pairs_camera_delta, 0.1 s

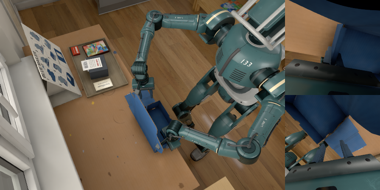R 20 6 1238, 16 64 75, -99 7 15, 48. L 128 260 1187, -7 53 84, -47 -77 44, 9. Base. Camera 1156, 6 -53 -85

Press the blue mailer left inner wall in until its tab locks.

R: position x=-6 y=-20 z=+20 rotation rx=-2.9 ry=+13.3 rz=+8.6 | L: position x=+0 y=+2 z=+3 rotation rx=+0.2 ry=+0.4 rz=-0.2 grip=-9 | base forward=+0 left=+0 turn_left=+0.0
